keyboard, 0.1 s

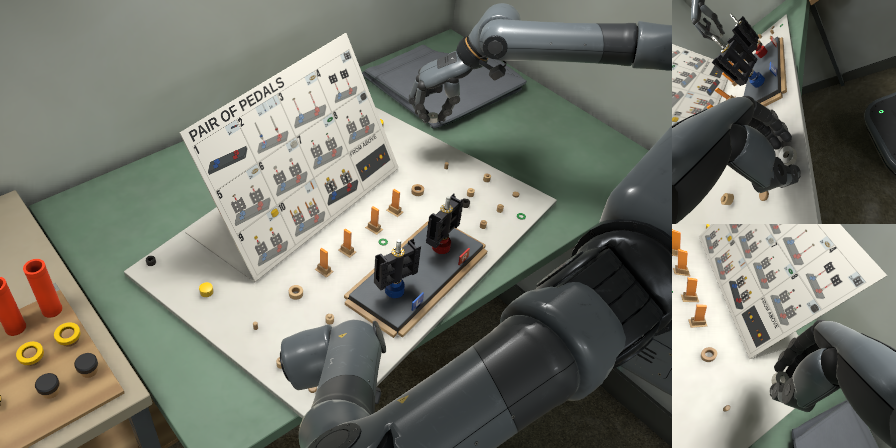R 201 913 1233, 0 100 0, -100 0 8, 16, tips 17 30 123, 25 61 124, 6 63 124, -13 42 57. L 28 1015 664, 1 100 0, -39 0 -92, 33, tips 17 -22 123, 26 -72 125, 6 -72 124, -13 -40 67. Base. Camera 1045, 0 71 71, 100 0 0

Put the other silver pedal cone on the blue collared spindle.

R> d2 r7 s21 q2 x15 L> f1 x1
